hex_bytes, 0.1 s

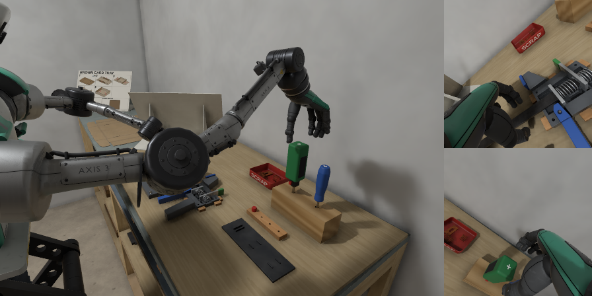R 215 243 647, 1 100 0, 84 -1 54, 74, tips 15 2 124, 21 91 125, 4 92 125, -12 92 122, -28 94 108. L -126 463 808, 1 100 1, -85 1 -53, 46, tips 15 -17 124, 24 -77 125, 7 -77 125, -10 -41 66, -21 -40 59. Base. Camera 508, 0 40 92, 100 0 0

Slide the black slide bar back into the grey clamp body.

8008008008008008003908008008008008008008008008008008008008008008007E585B77D8008008003638068438018007B88018007B980180080080080580D814800800800
